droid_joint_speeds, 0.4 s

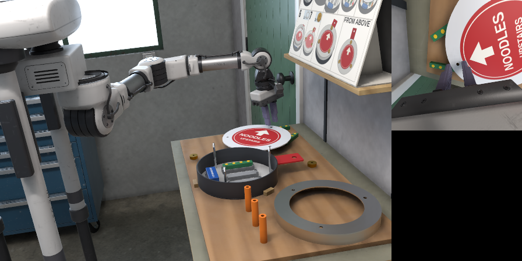R joints -67 95 90 77 -93 -84 51, 804 287 72, 12 0 -99, -87 -47 -11, 24. Torso joints 647. Base. Camera 426 -1020 564, 8 93 -35, 99 -12 -10

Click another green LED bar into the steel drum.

[0.15, -0.01, 0.03, -0.37, -0.01, 0.03, -1.74, 0.78, 0.000, 0.000, 0.000, 0.000]
